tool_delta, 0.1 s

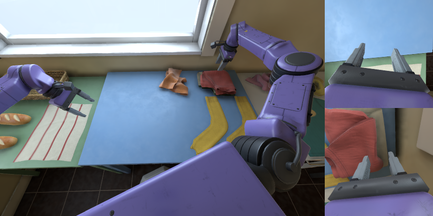R 360 497 638, 0 99 12, -4 -12 99, 49. L -353 471 306, 42 91 2, -25 14 -96, 70. Base. Head -24 57. Camera 1433, 0 84 54, 100 0 0

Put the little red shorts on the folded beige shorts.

R501499476496501500500 L500500500 B500500500
